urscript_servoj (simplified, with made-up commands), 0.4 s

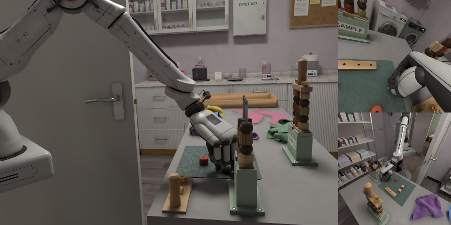R joints 26 39 100 -73 37 107, 619 -376 826, 13 1 -99, 5 -100 0, 15, tips 21 40 177, 22 91 178, 9 61 105, -14 57 94, -30 56 85. Torso joints 526. Base. Camera -71 -904 1187, 65 74 -20, 74 -67 -5
servoj([0.4611, 0.6826, 1.7380, -1.2732, 0.6415, 1.8677])
rq_move(228)
set_thumb([0.021, 0.040, 0.177])
set_index([0.022, 0.091, 0.178])
set_middle([0.009, 0.061, 0.105])
set_ring([-0.014, 0.057, 0.094])
set_little([-0.030, 0.056, 0.085])
set_torso([0.526])
set_base([0.000, 0.000, 0.0000])

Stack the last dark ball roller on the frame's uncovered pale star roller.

servoj([0.4610, 0.6833, 1.7372, -1.2729, 0.6418, 1.8672])
rq_move(255)
set_thumb([0.022, 0.051, 0.174])
set_index([0.024, 0.079, 0.175])
set_middle([0.009, 0.061, 0.102])
set_ring([-0.014, 0.057, 0.090])
set_little([-0.029, 0.056, 0.081])
